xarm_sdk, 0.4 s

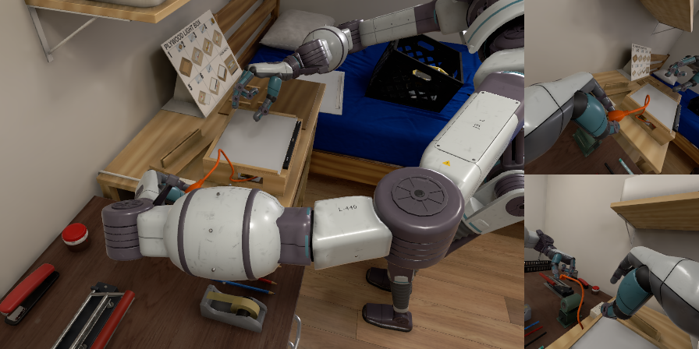R 655 228 245, 26 63 -73, 76 33 56, 33, tips 21 18 153, 23 90 155, 8 54 93. L 697 516 172, -36 -68 -63, -88 47 0, 10, tips 21 -35 153, 24 -75 155, 9 -56 78. Base. Camera 379 1039 764, 20 -72 -66, -95 -30 4
right.set_servo_cartesian([655.2, 227.6, 245.0, 142.7, -23.2, 130.0])
right.set_gripper_position(237)
right.move_thumb(21.5, 18.4, 153.0)
right.move_index(22.5, 89.7, 154.6)
right.move_middle(8.2, 54.4, 92.7)
left.set_servo_cartesian([696.7, 515.9, 171.9, 179.9, -50.8, -117.9])
left.set_gripper_position(71)
left.move_thumb(21.4, -34.9, 152.9)
left.move_index(24.3, -74.9, 154.8)
left.move_middle(8.8, -55.6, 78.2)
base.move(0.0, 0.0, 0.0)

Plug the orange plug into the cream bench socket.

right.set_servo_cartesian([674.8, 241.8, 256.5, 132.3, -22.3, 148.6])
right.set_gripper_position(130)
right.move_thumb(21.4, 27.2, 152.6)
right.move_index(22.8, 82.4, 153.6)
right.move_middle(8.2, 54.5, 91.7)
left.set_servo_cartesian([701.3, 451.6, 176.6, 179.7, -55.0, -124.8])
left.set_gripper_position(0)
left.move_thumb(24.7, -57.9, 145.9)
left.move_index(27.3, -52.4, 146.1)
left.move_middle(8.8, -55.2, 78.8)
base.move(0.0, -0.1, 0.0)
